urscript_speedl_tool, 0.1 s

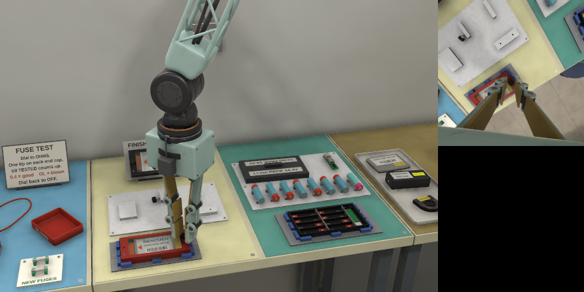R -81 720 948, 0 100 0, 87 0 -49, 22. Base. Camera 768, 0 48 88, 100 1 0

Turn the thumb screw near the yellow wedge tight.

speedl(in_tool([0.000, 0.000, 0.000, 0.00, 0.00, -1.53]), a=5)
rq_move(222)
set_base([0.000, 0.000, 0.00])
